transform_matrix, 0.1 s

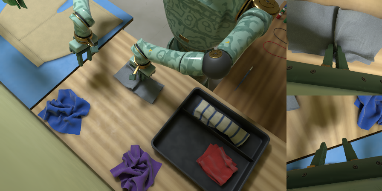R 602 -230 103, 25 2 -97, 97 0 25, 40. L 465 -18 15, 0 1 -100, -1 -100 -1, 8. Base. Camera 856 305 933, -32 -26 -91, -65 76 1
right matrix: -0.003 0.969 0.248 0.602 1.000 -0.001 0.019 -0.230 0.018 0.248 -0.969 0.103; gripper: 0.040
left matrix: 1.000 -0.007 0.000 0.465 -0.007 -1.000 0.006 -0.018 0.000 -0.006 -1.000 0.015; gripper: 0.008
base: 0.000 0.000 0.000

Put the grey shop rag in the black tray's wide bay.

right matrix: -0.003 0.969 0.248 0.603 1.000 -0.001 0.019 -0.230 0.018 0.248 -0.969 0.102
left matrix: 1.000 -0.007 -0.006 0.465 -0.007 -1.000 0.012 -0.018 -0.006 -0.012 -1.000 0.031; gripper: 0.007
